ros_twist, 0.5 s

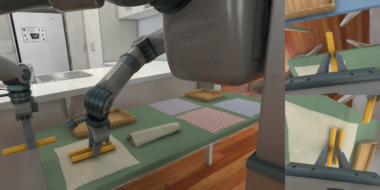R 471 163 30, 49 -7 -87, 86 -14 49, 36. L 598 348 75, 0 0 -100, 99 -15 0, 24. Base. Camera -175 437 413, 75 -61 -25, -64 -76 -5

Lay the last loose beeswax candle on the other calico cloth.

right_twist: {linear: {x: 0.021, y: -0.003, z: -0.001}, angular: {x: -0.01, y: 0.00, z: 0.00}}
right_gripper: {position: 0.036}
left_twist: {linear: {x: 0.000, y: 0.000, z: 0.000}, angular: {x: 0.00, y: 0.00, z: 0.00}}
left_gripper: {position: 0.019}
cmd_vel: {linear: {x: 0.000, y: 0.000}, angular: {z: 0.000}}
